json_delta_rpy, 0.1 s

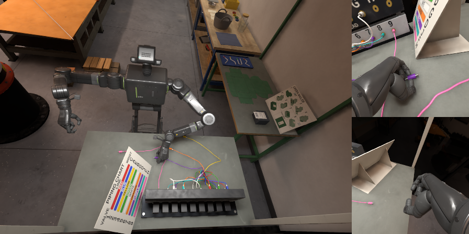R 374 -372 1163, 7 36 -93, 98 -17 1, 15, tips 17 26 106, 17 68 108, 7 43 74, -10 40 66, -22 39 60. L 430 108 847, 3 -36 -93, -100 -7 0, 3, tips 17 -33 107, 18 -58 108, 7 -43 74, -10 -41 65, -21 -39 59. Base. Camera 867 60 2057, -56 14 -81, 3 99 15

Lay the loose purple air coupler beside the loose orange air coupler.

{"left": {"position": {"x": 0.0, "y": 0.1, "z": 0.8}, "grip": 0.00, "thumb": {"thumb_x": 1.1, "thumb_y": -2.6, "thumb_z": -1.4}, "index": {"index_x": 1.1, "index_y": 2.1, "index_z": -1.7}, "little": {"little_x": 0.9, "little_y": 0.0, "little_z": -1.2}}}
